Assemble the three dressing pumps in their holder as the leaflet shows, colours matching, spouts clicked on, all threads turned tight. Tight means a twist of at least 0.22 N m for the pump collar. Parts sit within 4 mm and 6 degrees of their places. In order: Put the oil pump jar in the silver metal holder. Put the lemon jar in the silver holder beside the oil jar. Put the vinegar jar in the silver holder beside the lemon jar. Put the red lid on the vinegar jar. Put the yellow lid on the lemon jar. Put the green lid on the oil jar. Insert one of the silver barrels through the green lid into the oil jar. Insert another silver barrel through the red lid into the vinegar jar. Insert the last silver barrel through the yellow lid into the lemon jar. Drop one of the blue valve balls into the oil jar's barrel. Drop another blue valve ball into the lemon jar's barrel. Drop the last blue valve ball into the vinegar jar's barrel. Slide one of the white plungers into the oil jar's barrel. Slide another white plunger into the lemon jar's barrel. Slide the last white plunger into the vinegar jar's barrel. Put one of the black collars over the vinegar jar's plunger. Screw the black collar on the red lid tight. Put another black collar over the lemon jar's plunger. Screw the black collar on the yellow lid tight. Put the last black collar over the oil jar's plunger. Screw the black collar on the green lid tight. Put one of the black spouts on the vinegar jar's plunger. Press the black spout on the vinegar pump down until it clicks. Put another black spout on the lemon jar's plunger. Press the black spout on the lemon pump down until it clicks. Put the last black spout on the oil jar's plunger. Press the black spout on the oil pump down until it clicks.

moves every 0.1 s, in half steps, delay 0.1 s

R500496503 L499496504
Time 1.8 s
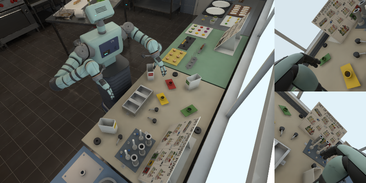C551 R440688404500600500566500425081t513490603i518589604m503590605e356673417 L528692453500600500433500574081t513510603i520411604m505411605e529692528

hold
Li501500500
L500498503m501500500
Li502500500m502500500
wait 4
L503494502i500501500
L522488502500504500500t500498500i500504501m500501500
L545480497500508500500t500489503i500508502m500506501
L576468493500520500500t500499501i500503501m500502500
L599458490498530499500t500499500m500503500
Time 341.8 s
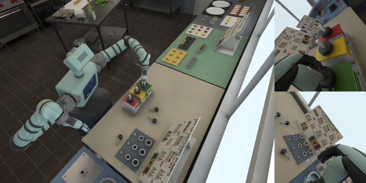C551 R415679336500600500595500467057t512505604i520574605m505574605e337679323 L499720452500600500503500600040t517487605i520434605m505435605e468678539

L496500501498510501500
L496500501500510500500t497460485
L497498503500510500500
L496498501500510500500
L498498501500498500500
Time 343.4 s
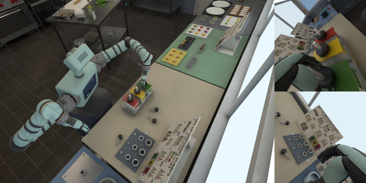C551 R415679336500600500595500467057t512505604i520574605m505574605e337679323 L499720452500600500518500598040t516487605i520434605m504435605e470680537

Lt498464488i498520496m501517495
L496498501500500500500t496483497i499509499m501508499
L496498501500496500500t500501500i501500500m500500501
L499498503500492500500i500499500m500499500
L499498503500490500500t500501500i500498500m500499500
L496498501500490500500t499501500i500498500m500498499
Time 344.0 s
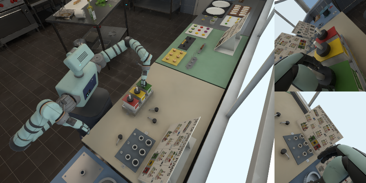C551 R415679336500600500595500467057t512505604i520574605m505574605e337679323 L499720452500600500512500599045t517490605i520432606m504433606e469680538

L496498501500490500500t499503500i500497500m500496500
Lt498509499i500492500m501490499
Lt497506500i500494500m501493500
Lt497503500i500498500m501498500
Lt498499500i500502500
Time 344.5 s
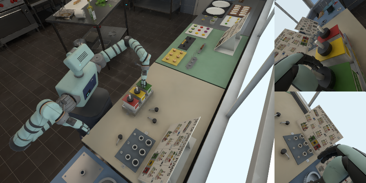C551 R415679336500600500595500467057t512505604i520574605m505574605e337679323 L499720452500600500506500600059t515496604i520425606m505425605e469679539

Rt500502500i500499500m500499500 L499496503
R502508514500494500500t500503500 L499480503
R506526532500486500500t501514500i500494500m500493499 L499454503
R515546552500468500500t500502500i500497500m500497500 L500428506497494499500
R523562568500446500500m500499500 L499410513493486499500
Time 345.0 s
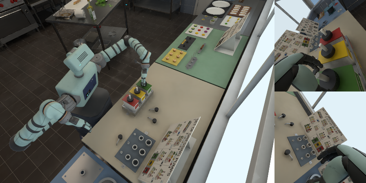C551 R418686343499600500598501480044t513513605i520570605m505569605e337680323 L499711452500600499505500600057t513495604i520427606m505426606e468676539

R528564571500430500500 L504418542487470499500
R532558563502420499500e520504490 L512440577478452498500
R535548550502414499500e535494486 L513456598472442494500
R542540539502414499500 L513464602470436490500
R554534526502416499500 L512464599471430486500
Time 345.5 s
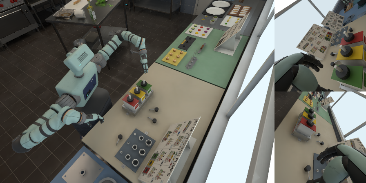C551 R428701358499600499585501553049t513508604i520570605m505570605e344679320 L503695472510597480460523589057t513495604i520427606m505426606e447673559

R565530513502416499500 L509462593472428483500
R561526501501436497500 L507466571478442483500
R545522495501462497500 L505476543487464488500
R534518493501476497500 L501482530492474490500
R531514492499480498500 L500484528494476491500
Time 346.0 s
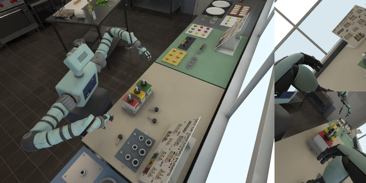C551 R442709359500600500547500588049t513508604i520570605m505570605e364669318 L506687489535590473429544555057t513495604i520427606m505426606e426672568

R531514492499480498500 L500482528494478491500
R532514494500480500500e551504497 L500484528494478491500
R531536492500486500500e548526491 L502482536494474490500e479506506
R532572489499494498500e544534491 L505474550495470487500
R524586490499498498500e535526495 L506472552496472489500
